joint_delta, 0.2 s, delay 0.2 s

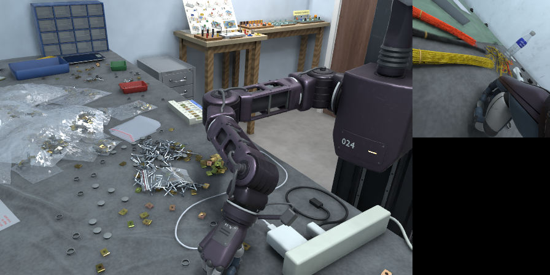R joints 88 21 -93 87 55 -69 67, 594 6 5, 0 0 -100, 99 12 0, 6, tips 15 26 90, 15 51 92, 6 37 55, -8 35 49, -18 35 44. Torso joints 442. Base. Camera 899 302 512, -59 -67 -45, -75 66 1

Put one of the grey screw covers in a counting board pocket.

R534585522529546488449498t500501500i500497499m500500502r500500501l500499501 B500500500
